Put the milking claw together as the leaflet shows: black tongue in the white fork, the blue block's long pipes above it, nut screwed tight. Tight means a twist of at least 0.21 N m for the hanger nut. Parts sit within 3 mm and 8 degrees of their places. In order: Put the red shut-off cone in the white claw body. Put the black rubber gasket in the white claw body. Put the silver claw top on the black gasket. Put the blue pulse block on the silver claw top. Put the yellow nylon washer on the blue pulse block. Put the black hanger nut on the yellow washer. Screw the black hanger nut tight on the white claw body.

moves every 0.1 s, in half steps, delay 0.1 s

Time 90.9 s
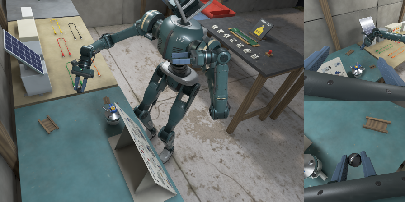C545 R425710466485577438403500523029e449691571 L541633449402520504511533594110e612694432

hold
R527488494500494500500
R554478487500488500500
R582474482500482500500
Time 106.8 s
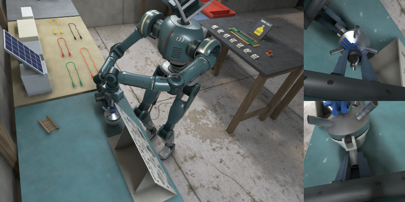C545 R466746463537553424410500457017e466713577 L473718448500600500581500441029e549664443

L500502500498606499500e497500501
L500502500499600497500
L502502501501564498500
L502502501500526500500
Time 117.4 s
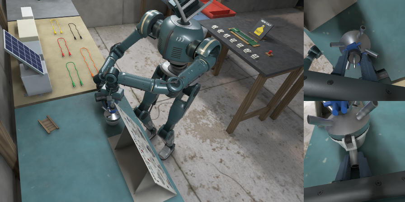C545 R466746463536553424410500457017e466713577 L473719448500600500405500530029e548671444

L500500500500606500500
L500500500500608500500
L500500500500608500500
L500500500500608500500e498498499
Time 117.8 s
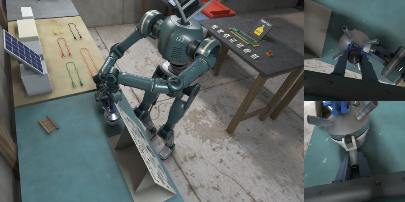C545 R466746463536553423410500457017e466713577 L473719448500600500449500586029e549669444

L500500500501608498500
L500500500498608499500
L499500502500608500500
L500500500500608500500
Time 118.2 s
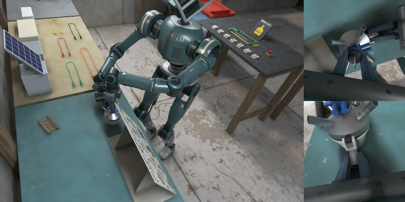C545 R466746463536553423410500457017e466713577 L473719448500600500525500597029e549668443

L500500500500608500500
L499500502500608500500
L499500502501608498500
L501500503501608498500
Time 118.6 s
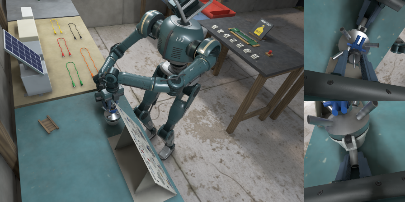C545 R466746463536553423410500457017e466713577 L473719448500600500586500551029e549667443

L502500501500608500500
L502502501500608500500
L500502500501608498500
L500502500499608497500
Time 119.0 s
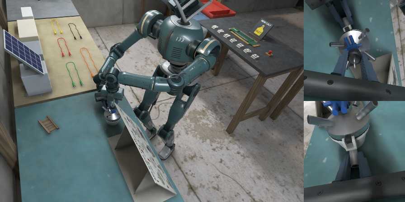C545 R466746463537553423410500457017e466713577 L473719448499600500597501476029e549665443

L502502501498608499500
L502502501500608500500
L502502501501606498500
L502502501501584498500
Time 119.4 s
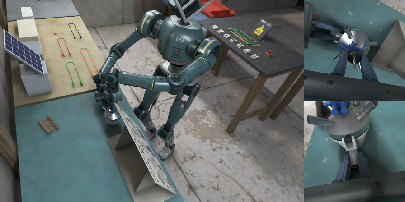C545 R466746463537553424410500457017e466713577 L473719448499600500552500415029e549664442

L502502501501544498500
hold
hold
hold
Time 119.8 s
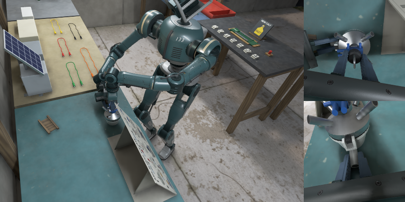C545 R466746463537553424410500457017e466713577 L473719448500600500516500401029e549664443

L502502501500498500510
L502502501500498500509
hold
L499498497
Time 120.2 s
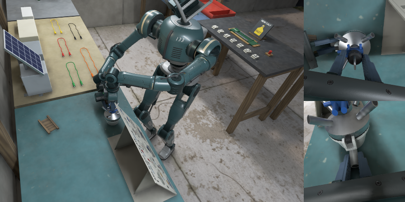C545 R466746463537553424410500457017e466713577 L474719449500600500516500401038e549664442

L499498497500476500500
L500498500500436500500e499508502
L500500500500404500500
L500500500500394500500
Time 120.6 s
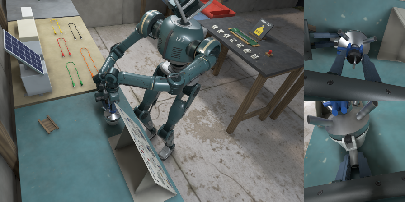C545 R466746463537553424410500457017e466713577 L473719448500600500545500411038e549664443

L500500500500392500500
L500500500500392500500
L500500500500392500500
L500500500500392500500
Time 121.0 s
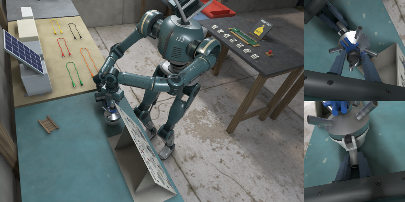C545 R466746463537553424410500457017e466713577 L473719448500600500595500468038e549665443

L500500500499392502500
L500500500497392501500
L500500500500392500500
L500500500500394500500
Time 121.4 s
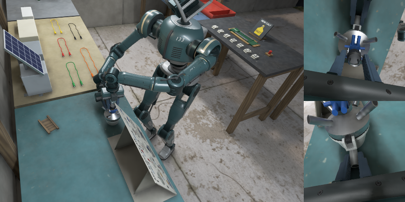C545 R466746463536553424410500457017e466713577 L473719448500600500590500544038e549666443

L500500500500394500500
L499500502500392500500e503514503
L500500500499392502500
L500500500499392502500
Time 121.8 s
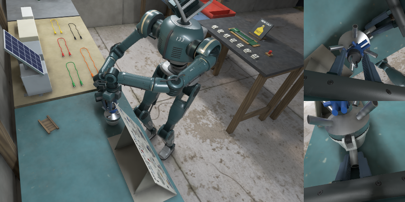C545 R466746463537553424410500457017e466713577 L473719449500600500533500595038e548668444

L500500500500392500500
L500500500500392500500
L500500500500392500500
L500500500500392500500
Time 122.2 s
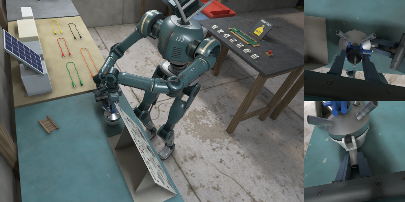C545 R466746463536553424410500457017e466713577 L473719448500600500456500590038e548669444

L499500502499392502500
L500500500499392502500
L502500501500416500500
L500500500500458500500
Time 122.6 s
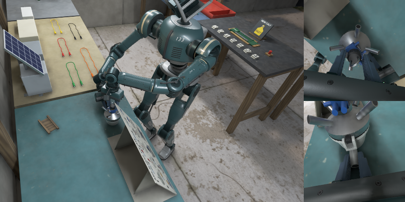C545 R466746463536553424410500457017e466713577 L474719448500600500406500534038e549671444

hold
hold
L500500500500500500487
hold
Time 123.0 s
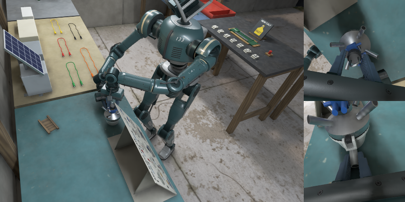C545 R466746463536553424410500457017e466713577 L473719448500600500403500524038e548671444

hold
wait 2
L500500500500500500495
L500500500500524500500
L500500500500566500500
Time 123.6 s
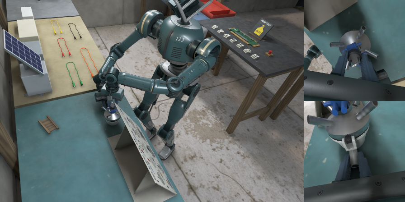C545 R466746463537553424410500457017e466713577 L473719448500600500403500524029e548671444

L500500500501596498500
L500500500501606498500
L500500500500608500500
L500500500500608500500
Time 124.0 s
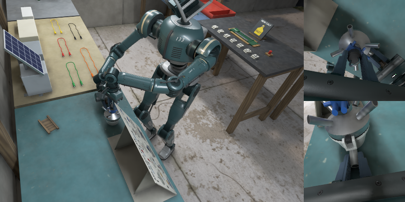C545 R466746463537553423410500457017e466713577 L473719448500600500433500574029e548670444

L500500500500608500500
L500500500500608500500e500502500
L502500501500608500500
L502500501500608500500
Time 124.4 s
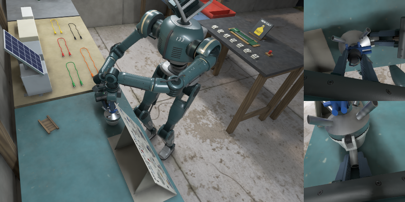C545 R466746463536553423410500457017e466713577 L473719448500600500505500600029e549669443

L500500500499608497500
L500500500499608497500
L499500502500608500500
L501500503502608501500
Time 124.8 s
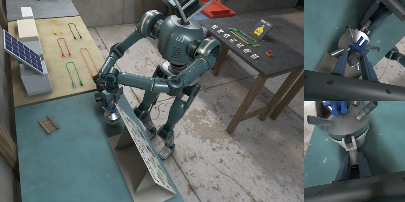C545 R466746463537553423410500457017e466713577 L473719448500600500574500567029e548667443

L501500503501608498500
L502500501501608498500
L502502501501608498500
L502502501501608498500
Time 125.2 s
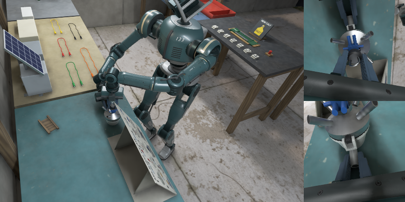C545 R466746463537553423410500457017e466713577 L473719448500600500600500496029e549666443

L502502501501608498500
L502502501501608498500
L502502501501608498500
L502502501499608497500
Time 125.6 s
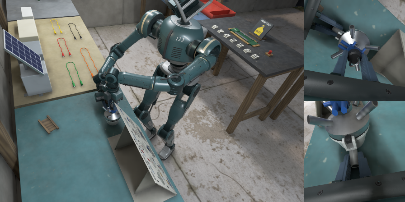C545 R466746463537553424410500456017e466713577 L473719448499600500568500426029e549665443

L502502501499584497500
L502502501500542500500
L503502499500512500500
hold
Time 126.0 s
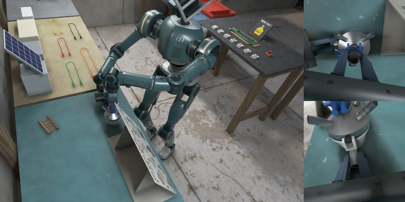C545 R466746463537553424410500456017e466713577 L473719449500600500517500401029e549664443

hold
L500502500501498498510
L500502500501498498509
L500500500
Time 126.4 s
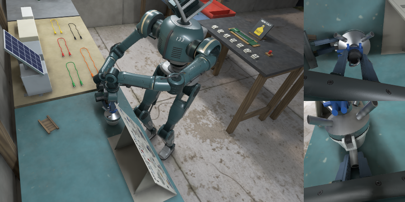C545 R466746463537553424410500457017e466713577 L473719449500600500516500401034e549664443

hold
L501498498499476502500
L501500498499434502500
L500500500500404500500
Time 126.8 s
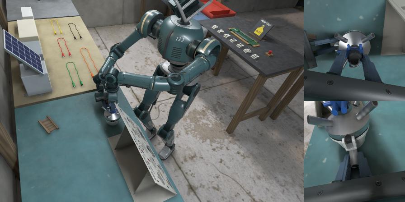C545 R466746463537553424410500457017e466713577 L473719449500600500522500402038e549664443

L500500500500394500500e497510503
L500500500500394500500
L500500500500392500500
L498500499500392500500
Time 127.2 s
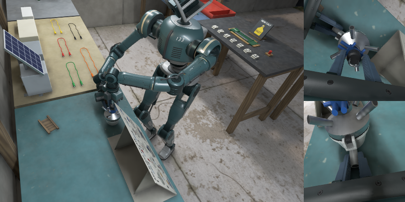C545 R466746463537553424410500457017e466713577 L474719448500600500581500442038e549665443

L498500499500392500500
L500500500499392502500
L500500500499392502500
L500500500500392500500
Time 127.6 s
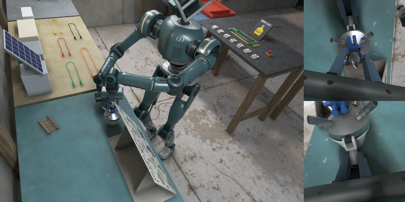C545 R466746463537553424410500457017e466713577 L473719448500600500599500517038e549666443

L500500500500392500500
L499500502500394500500
L500500500500394500500
L500500500500392500500
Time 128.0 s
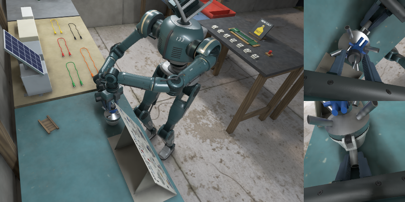C545 R466746463536553423410500457017e466713577 L473719448500600500559500581038e548667443

L500500500499392502500e499514502
L500500500499392502500
L500500500500392500500
L500498500500392500500
